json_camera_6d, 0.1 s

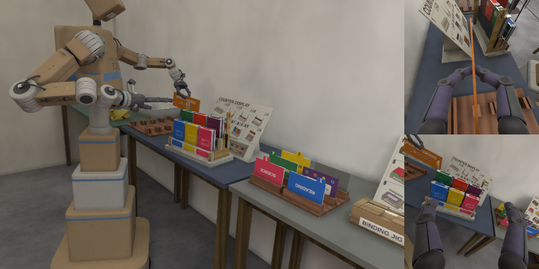R -182 -128 1211, 72 4 70, 70 -13 -71, 126, tips 0 -74 146, 0 74 147. L -99 -235 1825, 37 78 -51, -85 7 -53, 0, tips 0 11 145, 0 -2 144. Base. Camera 506, 5 -96 -28
{"right": {"position": [-0.182, -0.128, 1.211], "rotation": [-0.063, -0.991, 0.119, 0.695, -0.129, -0.707], "gripper": 0.126, "thumb": [0.000, -0.074, 0.146], "index": [0.000, 0.074, 0.147]}, "left": {"position": [-0.099, -0.235, 1.825], "rotation": [0.376, -0.625, -0.685, -0.848, 0.065, -0.525], "gripper": 0.000, "thumb": [0.000, 0.011, 0.145], "index": [0.000, -0.002, 0.144]}, "base": [0.000, 0.000, 0.000]}

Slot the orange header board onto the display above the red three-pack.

{"right": {"position": [-0.182, -0.128, 1.211], "rotation": [-0.064, -0.991, 0.119, 0.696, -0.130, -0.707], "gripper": 0.126, "thumb": [0.000, -0.074, 0.146], "index": [0.000, 0.074, 0.147]}, "left": {"position": [-0.070, -0.243, 1.779], "rotation": [0.375, -0.627, -0.683, -0.848, 0.066, -0.526], "gripper": 0.000, "thumb": [0.000, -0.019, 0.125], "index": [0.000, 0.035, 0.113]}, "base": [0.000, 0.000, 0.000]}
